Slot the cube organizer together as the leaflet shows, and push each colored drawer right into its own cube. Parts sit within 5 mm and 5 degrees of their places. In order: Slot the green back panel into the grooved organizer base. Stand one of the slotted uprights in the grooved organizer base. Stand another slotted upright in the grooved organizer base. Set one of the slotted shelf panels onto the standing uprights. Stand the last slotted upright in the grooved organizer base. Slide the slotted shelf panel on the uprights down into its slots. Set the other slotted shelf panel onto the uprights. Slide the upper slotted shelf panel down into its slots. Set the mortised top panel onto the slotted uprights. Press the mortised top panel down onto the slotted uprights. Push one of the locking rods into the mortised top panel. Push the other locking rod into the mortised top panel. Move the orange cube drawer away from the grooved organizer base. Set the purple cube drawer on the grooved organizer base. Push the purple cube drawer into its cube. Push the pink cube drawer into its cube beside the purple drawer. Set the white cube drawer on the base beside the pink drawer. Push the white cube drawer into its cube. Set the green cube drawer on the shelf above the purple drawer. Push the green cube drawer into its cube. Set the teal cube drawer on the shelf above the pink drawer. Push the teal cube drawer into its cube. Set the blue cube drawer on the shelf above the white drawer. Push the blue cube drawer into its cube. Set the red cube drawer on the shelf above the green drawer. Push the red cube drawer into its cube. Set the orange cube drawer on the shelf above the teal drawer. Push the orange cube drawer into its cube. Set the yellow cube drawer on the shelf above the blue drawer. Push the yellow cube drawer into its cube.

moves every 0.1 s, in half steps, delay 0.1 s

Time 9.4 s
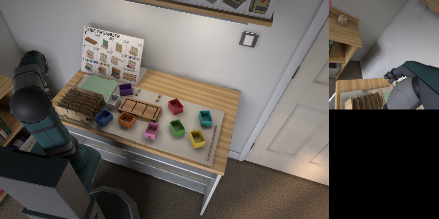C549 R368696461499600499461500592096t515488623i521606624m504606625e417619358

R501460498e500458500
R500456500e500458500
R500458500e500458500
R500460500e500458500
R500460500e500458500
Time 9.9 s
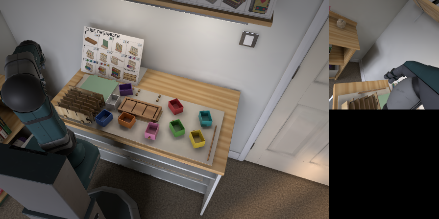C549 R368684461499600500461500592096t515488623i521606624m504606625e417606358

R500458500e500458500
R500458500e500458500
R500458500e500458500
R500458500e500458500
R500458500e500458500
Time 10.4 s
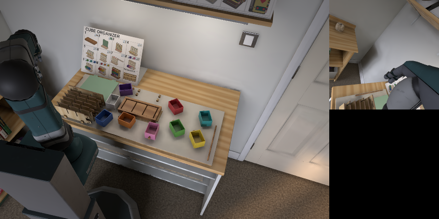C549 R368673461499600499461500592096t515488623i521606624m504606625e417595358

R500462500e500458500
R500470500e498458503
R500480500e498468503
Re499484502
hold
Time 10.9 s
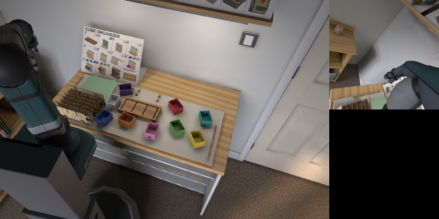C549 R368665461499600499461500592096t515488623i521606624m504606625e417586359

hold
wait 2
B500500499
B500500495
B500500489
B499500482
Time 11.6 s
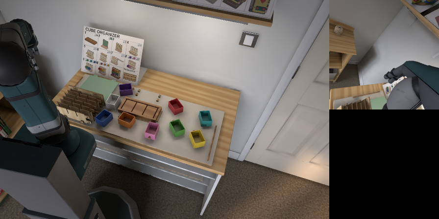C549 R369665461499600500462500592096t515488623i521606624m504606625e417586358

B499500475
R503498500 B499500469
B499500463
B499500457
B499500451
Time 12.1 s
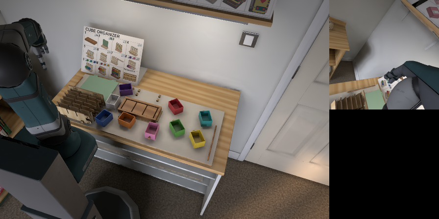C549 R380665464499600500472500596096t515488623i521606624m504606625e416586357

B499500445
B499500440
B498500436
R502500501 B498500432
B498500427
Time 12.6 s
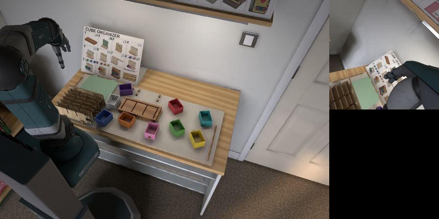C549 R403665467499600500493500600096t515488623i521606624m504606625e415586354

B498500424
B498500421
R501500498 B498500418
B498500415
B498500414
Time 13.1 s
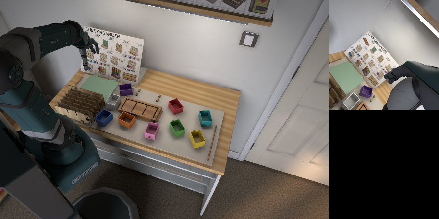C549 R433665463499600500522500598096t515488623i521606624m504606625e413586351

B498500413
B498500412
B498500412
B497500413
B497500413
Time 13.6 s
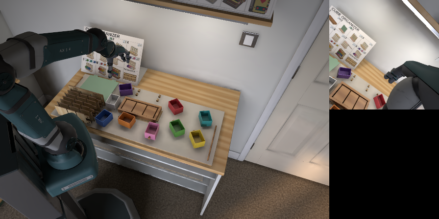C549 R462665450499600500549500587096t515488623i521606624m504606625e411586349

B498500415
B498500416
B498500419
B498500423
B498500425
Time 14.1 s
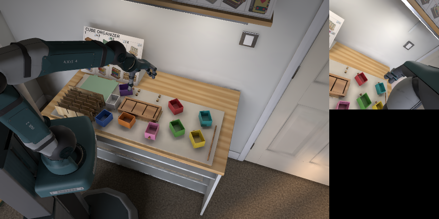C549 R486665428499600500573500568096t515488623i521606624m504606625e407586347

B498500429
B498500434
B498500439
B499500443
B499500448
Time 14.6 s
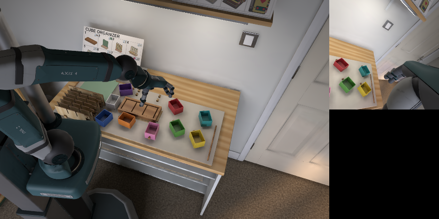C549 R501665403499600501589500545096t515488623i521606624m504606625e403586347

R500500500 B499500454
B499500461
B499500467
B499500472
B499500479
